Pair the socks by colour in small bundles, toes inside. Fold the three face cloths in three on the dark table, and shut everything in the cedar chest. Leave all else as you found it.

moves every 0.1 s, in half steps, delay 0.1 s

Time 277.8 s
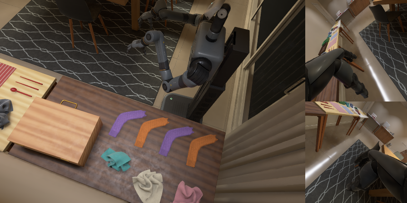C563 R506766559501600500403501524070t517504624i527590625m506590625r484590621e610755571 L491767492501600499597499476096t517513622i529394623m506393625r482393621e551774426

L506496499 B500500512
B502500521
R494502498 B503500528
L497502498 B504500535
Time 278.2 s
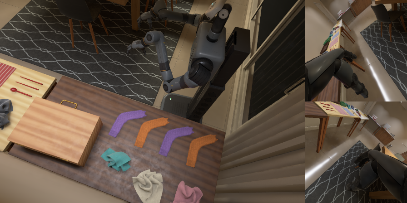C563 R504765555500600500402500521070t517504624i527590625m506590625r484590621e607755571 L491767489500600500598500479096t517513622i529394623m506393625r482393621e551774424

B504500541
R501498498 L502498497 B504500547
B505500553
R498500499 B506500559
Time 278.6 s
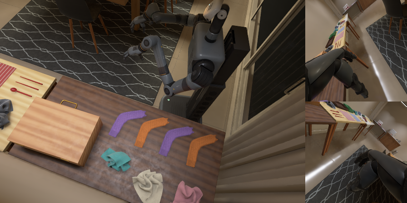C563 R491765542500600500400500510070t517504624i527590625m506590625r484590621e591755570 L486767474500600500600500491096t517513622i529394623m506393625r482393621e554774418

B507500564
B507500568
L499500497 B508501572
R501498498 B508501576
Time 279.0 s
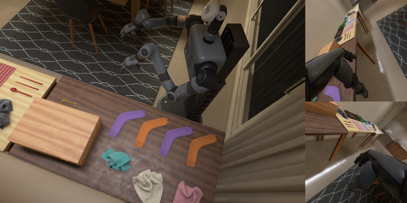C563 R471765514500600500401500488070t517504624i527590625m506590625r484590621e560755561 L481767447501600500599499512096t517513622i529394623m506393625r482393621e561774405

B508501580
R499500497 B508501582
B509501583
B509501584
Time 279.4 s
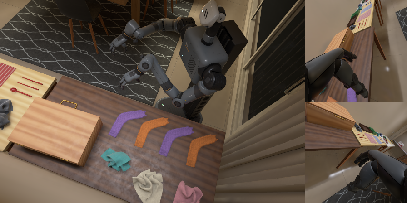C563 R459765483500600500405500468070t517504624i527590625m506590625r484590621e538755550 L482767420501600500594499533096t517513622i529394623m506393625r482393621e568774397

B509501584
B509501585
B508501584
B508501582
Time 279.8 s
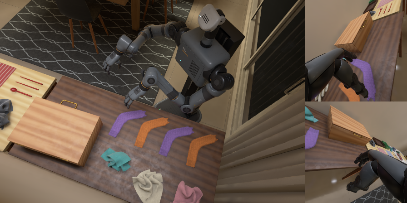C563 R452765444500600500417500445070t517504624i527590625m506590625r484590621e513755529 L491767388501600500583499556096t517513622i529394623m506393625r482393621e580774388

B508501579
B508501577
B508501574
B507501570
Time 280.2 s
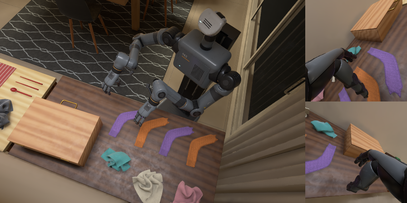C563 R457765402500600500434500424070t517504624i527590625m506590625r484590621e491755497 L510767359501600500565499576096t517513622i529394623m506393625r482393621e597774382

B507501565
B506501560
R501500503 L501498503 B506501555
B505501549
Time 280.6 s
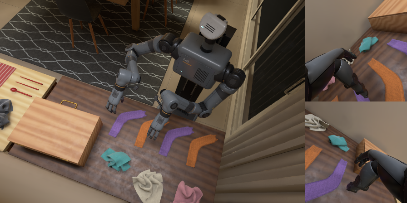C563 R467765373500600500450500413070t517504624i527590625m506590625r484590621e482755474 L527767341501600500549499587096t517513622i529394623m506393625r482393621e608774380

B504501543
B503501537
R499498502 L499500502 B503501530
B503500523
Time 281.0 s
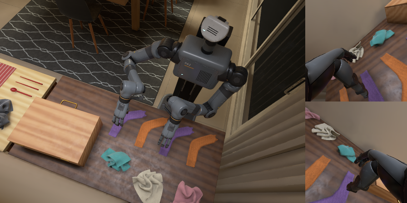C563 R477765356500600500462500408070t517504624i527590625m506590625r484590621e479755459 L540767332500600500538499593096t517513622i529394623m506393625r482393621e615774381

R499500502 B502500516
R498500503 L497500501 B501500509
hold
L501498503
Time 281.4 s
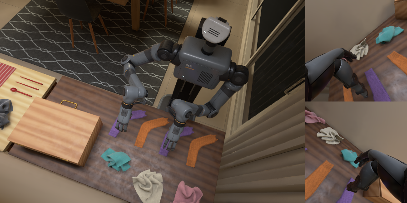C563 R480765351500600500466500406070t517504624i527590625m506590625r484590621e478755455 L544767329500600501534499594096t517513622i529394623m506393625r482393621e616774381

hold
hold
hold
R505500496t500503500i500496500m500495500r500495500 L500500510500504500500t500496501i500504501m500505500r500505500e507502497
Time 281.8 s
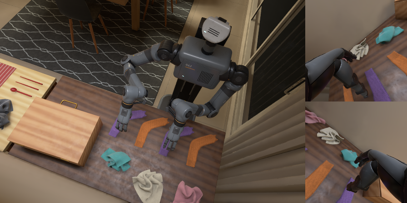C563 R480765351500600500466500406070t517504624i527590625m506590625r484590621e479755455 L544767329500600500534499594096t517513622i529394623m506393625r482393621e616774381

R510502492t500508500i499490500m500489500r501490500 L500500522500510500500t500490502i499510501m500511500r501511500e516502494
R515504488t500510500i499489500m500488500r501488500 L499502533500516500500t500490501i499511501m500512500r501512500e527504489
R522508486t500509500i500496500m500495500r500495500 L498506542500520500500t500488500i499512500m500512500r501512500e534504485
R524512482t500502500i500496500m500497500r500496500 L499510548500524500500t500489500i499511500m500512500r501512500e540506484
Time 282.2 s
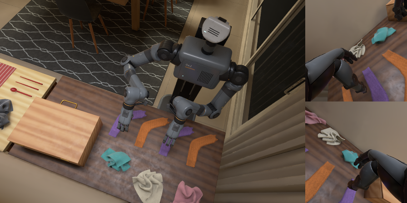C563 R483766349500600500465500406050t517513624i527580625m506579625r485579621e479755453 L544767336501600500544500590077t517501624i528407625m506406625r483407621e621775379

R525516481500502500500t500502500m500498500 L499514552502526501500t500488500i499511500m500512500r501512500e542504485
R525520481i500498500m500499500 L499518552502526501500t500487500i499511500m500512500r501512500e543502486
R525522481t501512498i499493499m500496499 L498522549500526500500t500495500i500501500m500501500r500505500e543500483
R524526482t500501500i500498500m500499500 L499526548500526500500t500485498i500506499m500503499r500504500e543498483
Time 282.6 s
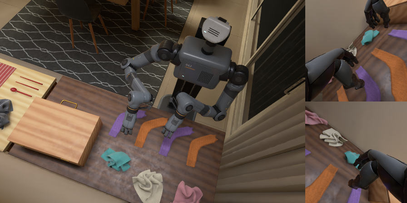C563 R488771345500600500465500407043t517517624i526576625m506577624r485577621e480757449 L543771347500600499561500579051t517487624i527419625m506419625r484420621e631775375

R521530483t500499500i500501500 L499528545502524501500t500498500i500504500m500504500r500502500e538500494
R520532485t499496500 L498530542502524501500t500499500i500502500m500502500
R520534485m500501500 L499532540500524500500t501489498i499508499m500505499
R519536486 L499534538500522500500t500501500i500501500m500501500
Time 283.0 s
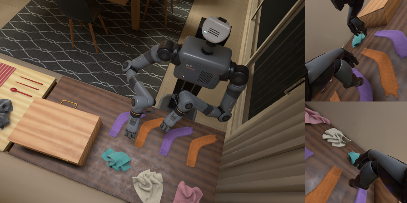C563 R493778341500600500464500407044t517517623i526577625m506576625r485577621e482760447 L543778356500600499574500567041t517480623i526424624m506422624r485422621e638776376

R519538486 L500538536502522501500
R518540488 L499538533502522501500
R516538487 L499538531500522500500
R515540488 L500540529500520500500
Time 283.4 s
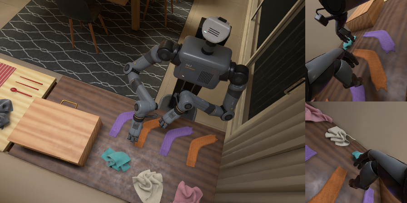C563 R497786338500600500464500407044t517517623i526577625m506577625r485577621e484762445 L543786364500600500585500553043t517483623i526424625m506423624r485422621e644777378

R515542488 L499542526500520500500
R514548490 L498546525500520500500
R511550491 L499550523500518500500
R510552492 L499552519502516501500
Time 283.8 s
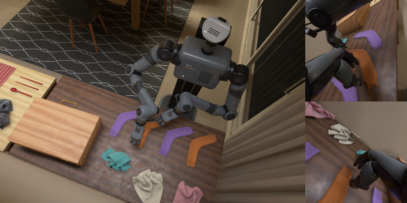C563 R500796336500600500465500407044t517517623i526577625m506577625r485577621e487765445 L542796369500600500591500540044t517483623i526424625m506423624r485422621e650777379

R509550494 L501550513502514501500
R506540494 L500538510500510500500
R502524497 L500526507500506500500
R503512499
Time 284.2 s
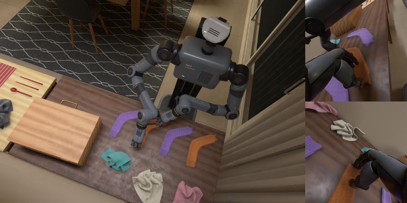C563 R501805335500600500464500407044t517517623i526577625m506577625r485577621e490767445 L542805372500600500594500533044t517483623i526424625m506423624r485422621e653777380

L500504500500502500500
hold
hold
R500504500 L500504500
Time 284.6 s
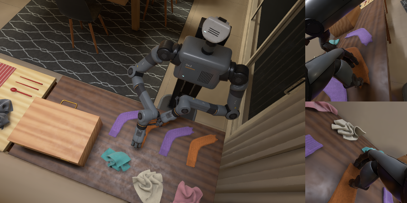C563 R501805335500600500464500407044t517517623i526577625m506577625r485577621e490768445 L542805372500600500595500532044t517483623i526424625m506423624r485422621e653777380

R500510500 L500510500
R500512500 L500512500
R500512500 L500512500
hold
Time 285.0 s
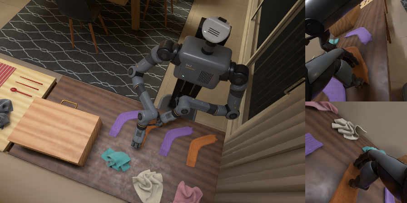C563 R501808335500600500465500407044t517517623i526577625m506577625r485577621e491768445 L542808372500600500595500532044t517483623i526424625m506423624r485422621e653777380

hold
hold
R500504500 L500504500
R500508500 L500508500
hold
